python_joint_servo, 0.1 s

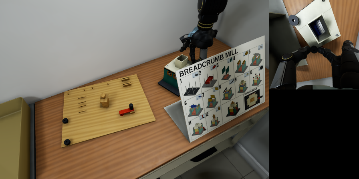R joints 12 39 -9 109 11 31 -12, 665 -216 148, 4 -2 -100, 96 -29 4, 20, tips 0 -23 175, 30 103 173, 0 20 177, -30 100 175. Torso joints 626. Base. Camera 220 311 653, 62 -25 -74, -45 -89 -8
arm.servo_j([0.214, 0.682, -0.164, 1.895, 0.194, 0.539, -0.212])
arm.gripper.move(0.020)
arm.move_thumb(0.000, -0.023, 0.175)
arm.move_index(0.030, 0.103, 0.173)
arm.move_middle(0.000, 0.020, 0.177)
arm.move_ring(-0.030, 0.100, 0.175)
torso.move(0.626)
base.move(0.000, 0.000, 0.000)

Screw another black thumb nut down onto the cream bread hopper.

arm.servo_j([0.180, 0.688, -0.205, 1.894, 0.233, 0.543, -0.098])
arm.gripper.move(0.005)
arm.move_thumb(0.000, -0.014, 0.172)
arm.move_index(0.030, 0.108, 0.170)
arm.move_middle(0.000, 0.007, 0.172)
arm.move_ring(-0.030, 0.099, 0.175)
